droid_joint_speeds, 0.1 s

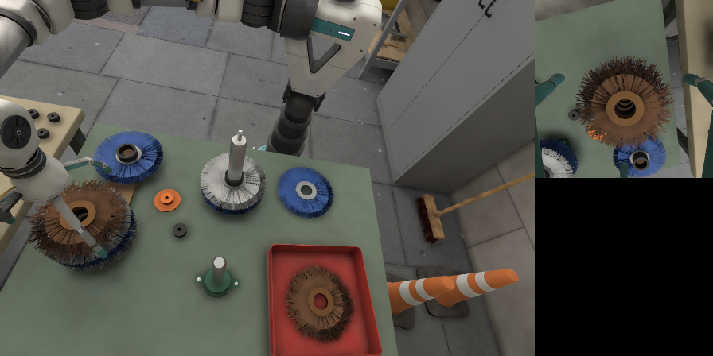R joints 106 60 -105 69 -83 86 -47, 616 -440 159, 0 0 -100, -57 -82 0, 175, tips 0 -119 185, 102 59 185, -103 60 184. Torso joints 291. Base. Camera 785 -73 782, -54 3 -84, -21 96 17

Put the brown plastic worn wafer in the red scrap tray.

[-0.05, 0.00, -0.01, -0.01, 0.00, -0.06, -0.01, 0.00, 0.000, 0.025, 0.015, -0.021, -0.010, 0.021, 0.025, -0.014, 0.019, 0.000, 0.000, 0.000, 0.00]
